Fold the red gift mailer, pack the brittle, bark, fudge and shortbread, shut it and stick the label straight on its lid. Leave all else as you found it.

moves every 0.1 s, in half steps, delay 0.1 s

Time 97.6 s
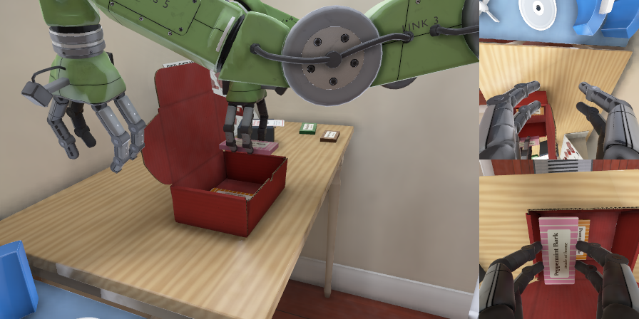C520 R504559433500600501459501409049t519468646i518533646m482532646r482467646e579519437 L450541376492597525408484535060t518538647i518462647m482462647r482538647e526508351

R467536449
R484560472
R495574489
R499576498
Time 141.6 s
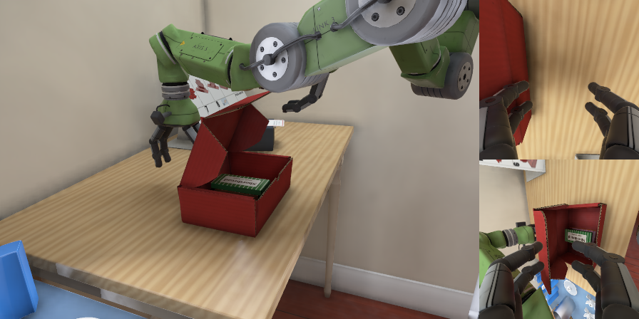C520 R521530423438574526568567471045t518467646i518528646m482528646r482467646e611527445 L467571442500600500408500539092t519553646i518445646m482448647r482553647e522510387

hold
Li500499500
R501500497 Li500500501
R500500496 Li500500501
Li500501500
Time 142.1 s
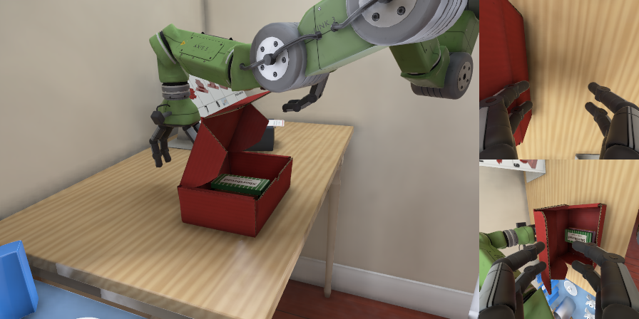C520 R521530423438574526568567471042t518471646i518529646m482529647r482470646e610527445 L467571442500600500408500539091t519553646i518445647m482448647r482553647e522510387

R503500497
hold
hold
hold
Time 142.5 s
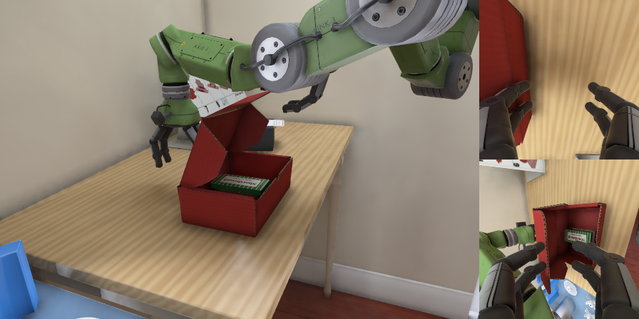C520 R521530422438574526568567471042t518471646i518529646m482529647r482470646e610527445 L467571442500600500408500539090t519553646i518447647m482448647r482553647e522510387

R478470516499500498500
R454442535498500496500
R440446543498500496500 Li500500499
R439472541498500496500
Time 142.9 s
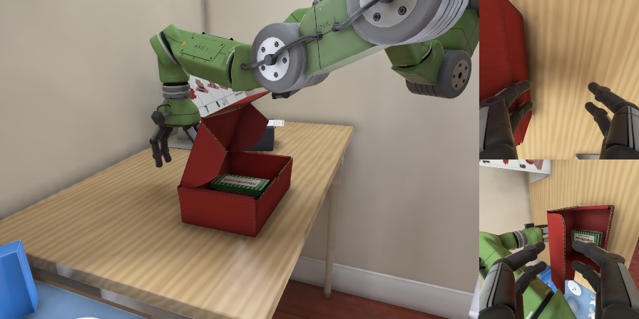C520 R515523427440576525570565470042t518471646i518529646m482529647r482470646e606525440 L467571442500600500408500539090t519553646i518447647m482448647r482553647e522510387

R456506529498500494500
R480536515497500493500e497504499 Le498502501
R508556499496500491500 Li500500501
R526566489495500489500
